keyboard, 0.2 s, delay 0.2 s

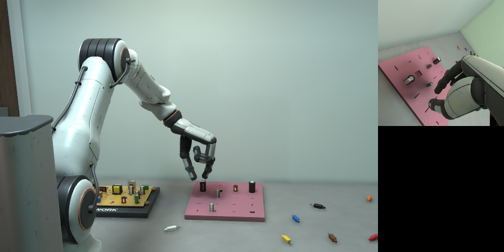R 23 487 1402, 3 99 -15, 99 -1 17, 3, tips 30 47 177, 30 84 178, 8 57 91, -14 53 83, -30 54 77. Base. Camera 593, -1 23 97, 100 3 0

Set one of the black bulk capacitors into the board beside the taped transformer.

> d44 w13 k2 q10 l1
